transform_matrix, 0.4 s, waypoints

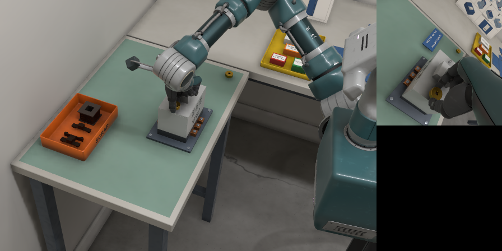R 472 -170 125, 1 0 -100, -5 -100 0, 10, tips 16 29 125, 15 63 125, 6 45 62, -10 43 55, -22 42 51. Base. Camera 295 740 977, 11 -70 -71, -97 -22 7
matrix: 0.999 -0.048 0.011 0.472 -0.048 -0.999 0.004 -0.170 0.011 -0.005 -1.000 0.125; gripper: 0.010; thumb: 0.016 0.029 0.125; index: 0.015 0.063 0.125; middle: 0.006 0.045 0.062; ring: -0.010 0.043 0.055; little: -0.022 0.042 0.051
base: 0.000 0.000 0.000

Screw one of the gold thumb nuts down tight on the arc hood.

matrix: 0.789 -0.615 0.002 0.469 -0.615 -0.789 0.002 -0.171 0.000 -0.003 -1.000 0.123; gripper: 0.000; thumb: 0.017 0.045 0.120; index: 0.017 0.049 0.121; ring: -0.010 0.044 0.055; little: -0.021 0.042 0.051
